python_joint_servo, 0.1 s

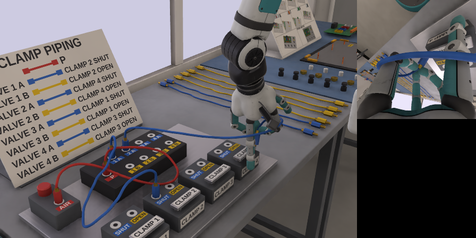R joints -25 32 131 -42 34 63, 401 58 91, 1 -41 -91, 100 1 1, 3, tips 0 -8 132, 99 -32 141, 5 9 133, -6 8 133, -89 -29 145. Torso joints 802. Base. Camera -2 843 558, 57 -69 -45, -77 -64 -1
arm.servo_j([-0.439, 0.559, 2.293, -0.727, 0.595, 1.106])
arm.gripper.move(0.003)
arm.move_thumb(0.000, -0.008, 0.132)
arm.move_index(0.099, -0.032, 0.141)
arm.move_middle(0.005, 0.009, 0.133)
arm.move_ring(-0.006, 0.008, 0.133)
arm.move_little(-0.089, -0.029, 0.145)
torso.move(0.802)
base.move(0.000, 0.000, 0.000)

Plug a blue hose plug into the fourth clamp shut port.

arm.servo_j([-0.461, 0.555, 2.285, -0.699, 0.608, 1.097])
arm.gripper.move(0.000)
arm.move_thumb(0.000, 0.000, 0.127)
arm.move_index(0.099, -0.032, 0.140)
arm.move_middle(0.001, 0.002, 0.127)
arm.move_ring(-0.001, 0.002, 0.127)
